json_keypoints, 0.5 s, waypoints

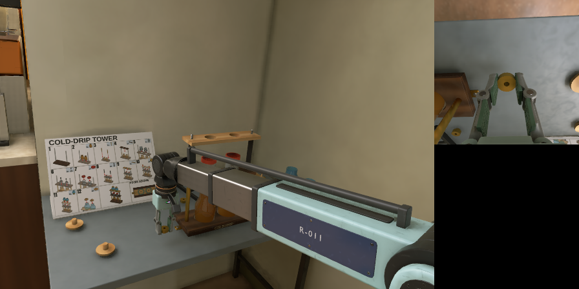R 750 124 834, 0 0 -100, 0 100 0, 27. Camera -78 466 1433, 81 -50 -32, -50 -86 9
{"arm": {"points": [749.7, 124.0, 954.5, 749.6, 100.8, 834.5, 749.5, 147.5, 834.5]}}

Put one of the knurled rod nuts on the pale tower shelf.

{"arm": {"points": [761.7, 100.3, 1149.8, 771.9, 85.5, 1029.8, 751.7, 115.8, 1029.8]}}
